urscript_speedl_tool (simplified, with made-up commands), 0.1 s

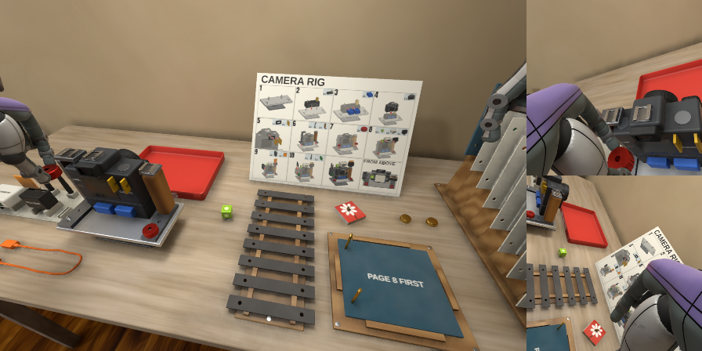R 272 118 198, 0 100 0, -64 0 76, 22, tips 15 21 124, 15 72 125, 6 43 74, -10 40 66. L -327 203 261, -2 100 6, 40 6 -92, 11, tips 15 -29 124, 16 -66 125, 6 -45 63, -10 -42 56. Base. Head 0 40. Camera 439, 0 64 77, 100 0 0

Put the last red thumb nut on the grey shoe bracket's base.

right: speedl(in_tool([0.000, 0.000, 0.000, 0.00, 0.00, 0.00]), a=5)
right: rq_move(197)
right: set_thumb([0.000, 0.000, 0.000])
right: set_index([0.000, 0.000, 0.000])
right: set_middle([0.000, 0.000, 0.000])
right: set_ring([0.000, 0.000, 0.000])
left: speedl(in_tool([-0.124, -0.048, 0.196, 0.01, 0.02, -0.05]), a=5)
left: rq_move(255)
left: set_thumb([0.000, 0.000, 0.000])
left: set_index([0.000, 0.000, 0.000])
left: set_middle([0.000, 0.000, 0.000])
left: set_ring([0.000, 0.000, 0.000])
set_base([0.000, 0.000, 0.00])
set_head([0.00, 0.00])
